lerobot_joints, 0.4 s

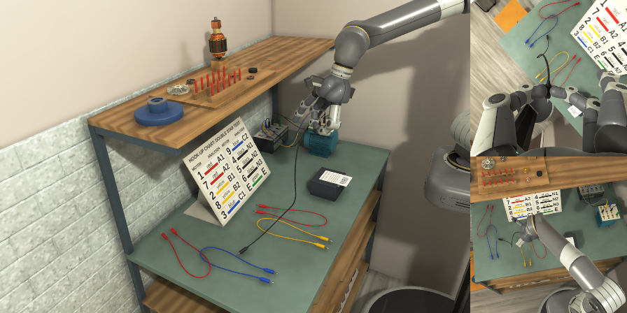R joints -38 -5 -14 116 -8 59 50, 482 227 416, 24 25 -94, 71 -71 -1, 4, tips 0 -15 158, 30 98 175, 0 12 160, -30 97 175. Torso joints 848. Base. Camera 160 1200 910, 47 -73 -49, -86 -51 -6
{"j1.pos": -38.4, "j2.pos": -4.5, "j3.pos": -13.7, "j4.pos": 115.7, "j5.pos": -7.6, "j6.pos": 58.7, "j7.pos": 49.7, "grip.pos": 2, "thumb_x.pos": 0.0, "thumb_y.pos": -14.8, "thumb_z.pos": 158.4, "index_x.pos": 30.3, "index_y.pos": 97.8, "index_z.pos": 175.0, "middle_x.pos": 0.0, "middle_y.pos": 12.2, "middle_z.pos": 160.1, "ring_x.pos": -30.3, "ring_y.pos": 97.3, "ring_z.pos": 174.8, "t1.pos": 847.7, "forward.pos": 0.0, "left.pos": 0.0, "turn_left.pos": 0.0}

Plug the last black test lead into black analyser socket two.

{"j1.pos": -37.8, "j2.pos": -5.7, "j3.pos": -5.7, "j4.pos": 106.5, "j5.pos": -26.9, "j6.pos": 76.3, "j7.pos": 90.7, "grip.pos": 0, "thumb_x.pos": 0.0, "thumb_y.pos": 0.7, "thumb_z.pos": 147.9, "index_x.pos": 30.3, "index_y.pos": 95.8, "index_z.pos": 175.5, "middle_x.pos": 0.0, "middle_y.pos": -13.8, "middle_z.pos": 141.1, "ring_x.pos": -30.3, "ring_y.pos": 95.0, "ring_z.pos": 175.9, "t1.pos": 847.8, "forward.pos": 0.0, "left.pos": 0.0, "turn_left.pos": 0.0}
